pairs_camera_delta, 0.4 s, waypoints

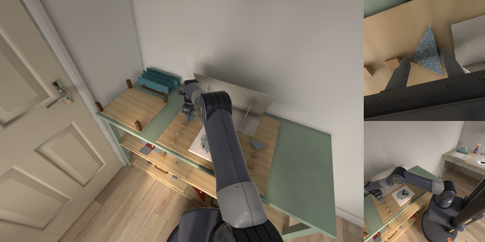R 47 -26 980, 1 67 75, 49 -65 58, 56. Base. Head 5 49. Camera 751, 0 -66 -75

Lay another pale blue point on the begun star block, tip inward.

position x=-1 y=+1 z=+1 | base forward=+0 left=+0 turn_left=+0.0 | head pan=-0.1 tilt=+0.0
